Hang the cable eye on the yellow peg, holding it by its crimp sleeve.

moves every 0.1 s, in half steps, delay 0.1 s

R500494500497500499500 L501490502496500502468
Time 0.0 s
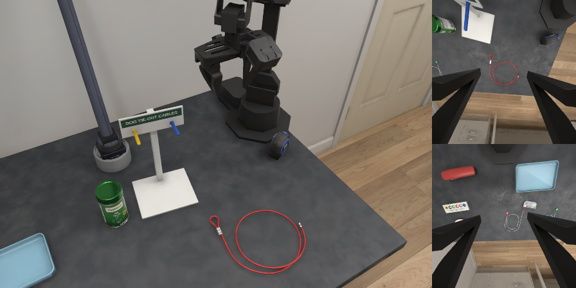C544 R358617313499600501587500550066 L505611407500600501587499550066

L497506488496502502500
L492530468496506502500
L486562442499510503500
L484588424501510502500
L485604415502510504500
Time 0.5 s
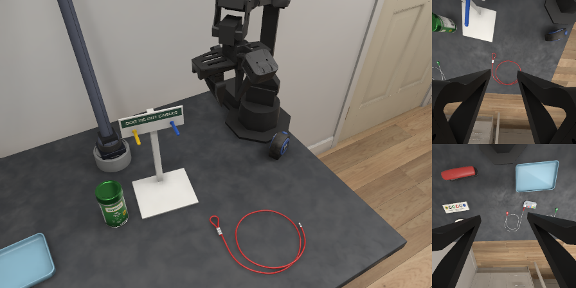C544 R358617313499600501587500550066 L504616401500600501588500547034

L486614414502510504500
L488622422499510503500
L489626430499508503500
L490630441499508503500
L491636447501508502500
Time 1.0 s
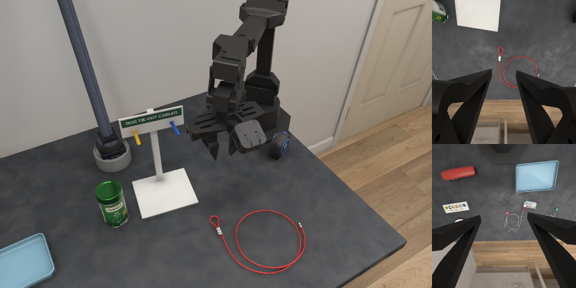C544 R358617313499600501587500550066 L501640386499600502591500540034

L492638455501506502500
L495636460501504502500
L496626469499504503500
L498614477
L499596483499502503500
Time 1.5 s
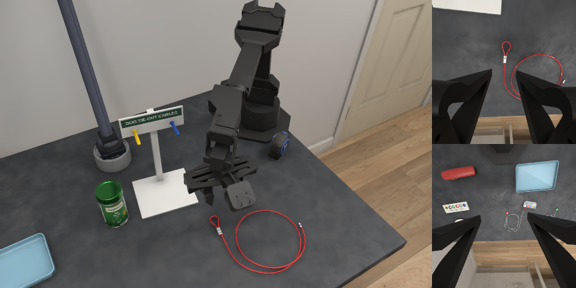C544 R358617313499600501587500550066 L500668378498600504593500536034

L499578489
L499554494
hold
L501510497
L501500497
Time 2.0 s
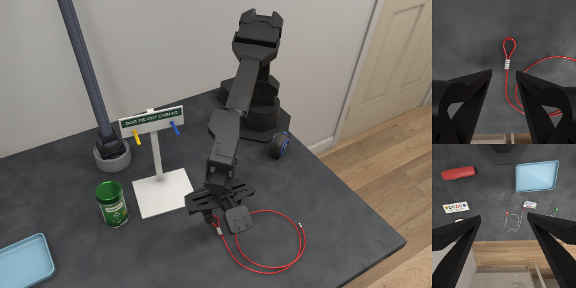C544 R358617313499600501587500550066 L499682376497600505593501536034

hold
L504508498498502501500
L510526502498504501500
L514542502499506503500
L514548502499506503500
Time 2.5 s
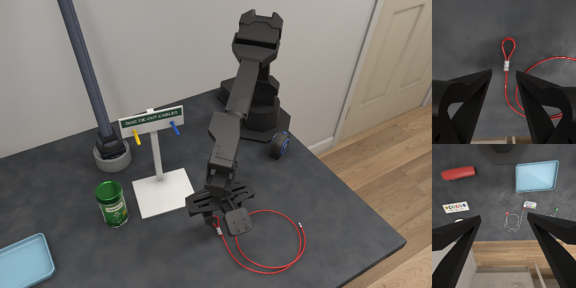C544 R358617313499600501587500550066 L500684377497600505594501534034

L511546499
L504540498
L500528496
hold
hold
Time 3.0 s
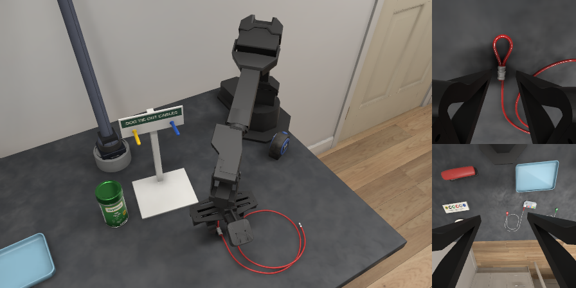C544 R358617313499600501587500550066 L501694377497600505595501532034

hold
L499498498498500501466
hold
hold
hold
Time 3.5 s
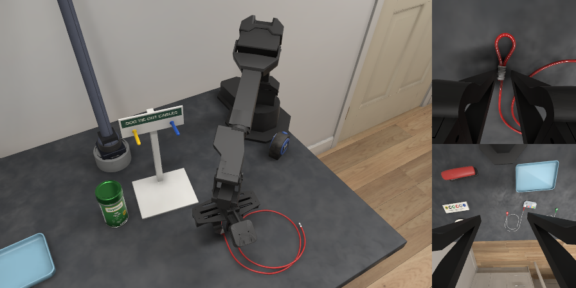C544 R358617313499600501587500550066 L503694378498600506594500534016

hold
L485496496
L484492494
L482470486493502503500
L478440477490500507500
L471402467485498511500
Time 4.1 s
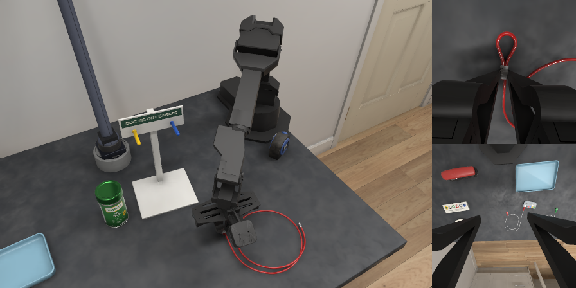C544 R358617313499600501587500550066 L502693377497600505594501533010

L467366458481494516500
L459342451479488521500
L449334451482486528500
L438338456488484536500
L428344463495484542500
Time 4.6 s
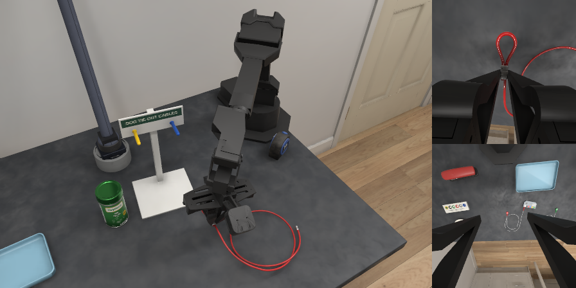C544 R358617313499600501587500550066 L495674371486599500591513538010

L425356471501484546500
L423376481509486547500
L424402489515492546500
L427424494520496544500
L432434501524500542500
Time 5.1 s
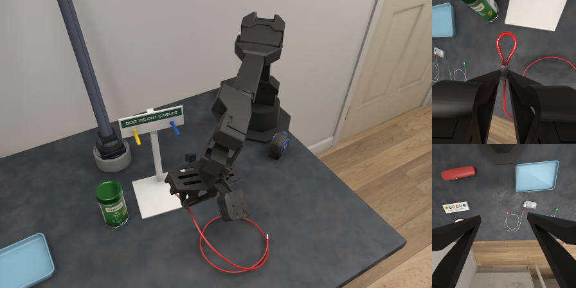C544 R358617313499600501587500550066 L480653367458591503580535549010

L435442508528502540500
L441448514529504539500
L446452516529506539500
L452456520531508538500
L457460522532510536500
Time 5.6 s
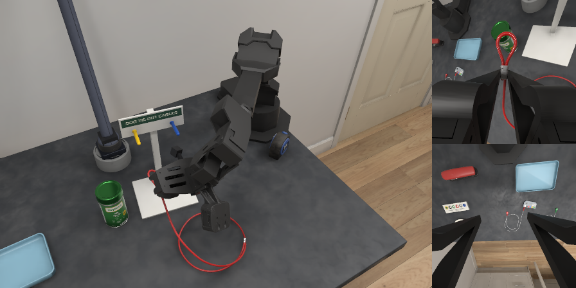C544 R358617313499600501587500550066 L468645369436574522570543557010

L463464524534512535500
L466468527533512533500
L472470531533514533500
L478474532535514532500
L482478533534516530500
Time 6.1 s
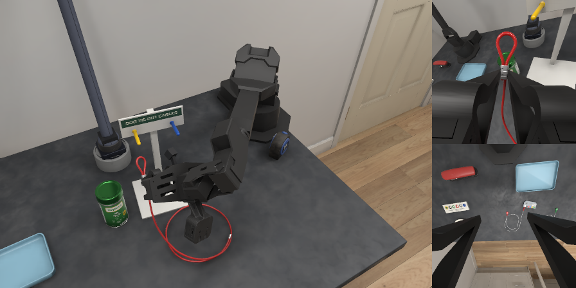C544 R358617313499600501587500550066 L461642374425550544565542563010

L486482531536516530500
L488488532537516527500
L489492534538514524500
L491500537536514521500
L491506537533512518500
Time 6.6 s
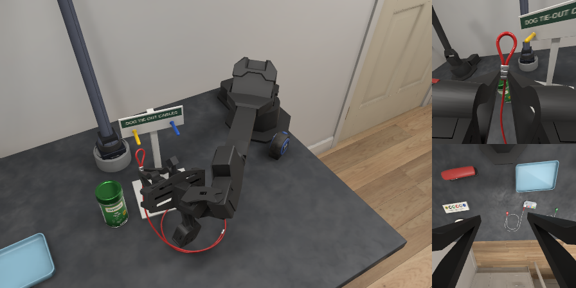C544 R358617313499600501587500550066 L459642380424523560564536567010

L490510536527510512500
L491510533519508509500
L489498534
L488484532500504504500
L492474526
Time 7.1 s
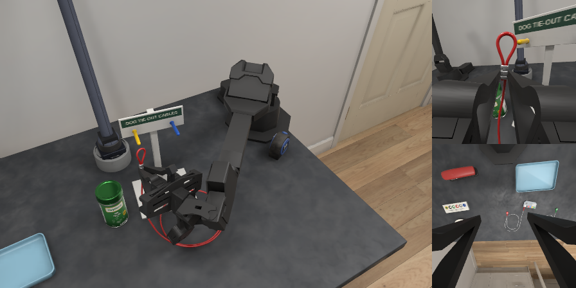C544 R358617313499600501587500550066 L457647386426508567566528569010

hold
L498462510
hold
hold
L499466512
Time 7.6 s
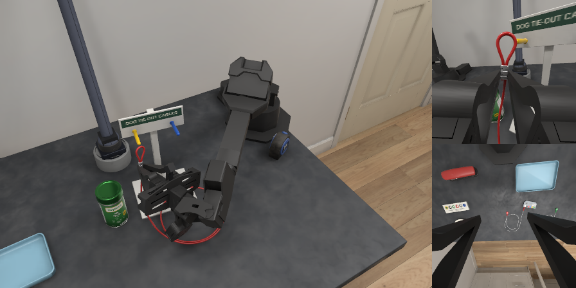C544 R358617313499600501587500550066 L457647388427508568567528569010

L499466521
L496466529
L492468535
L487470539492502502500
L483474543
